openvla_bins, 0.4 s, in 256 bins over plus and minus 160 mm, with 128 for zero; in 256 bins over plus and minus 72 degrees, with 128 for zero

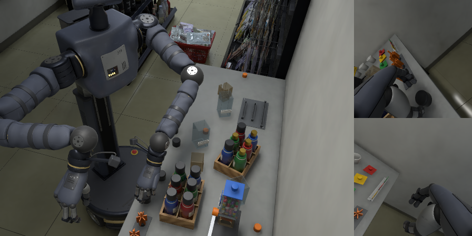R -279 268 913, -2 71 70, -36 65 -67, 38, tips 15 20 125, 23 74 125, 6 74 125, -10 40 66, -22 39 60. L -123 289 1224, -2 71 70, 40 -64 66, 52, tips 15 -13 125, 24 -80 125, 6 -80 125, -9 -40 66, -22 -39 59. Base. Camera 1927, 2 -71 -70

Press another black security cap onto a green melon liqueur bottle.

128 128 128 128 128 128 101 128 128 128 128 128 128 128 128 128 128 128 128 128 128 128 128 137 139 128 128 128 138 128 128 128 128 128 128 128 128 128 128 128 128 128 128 128 128 128 128
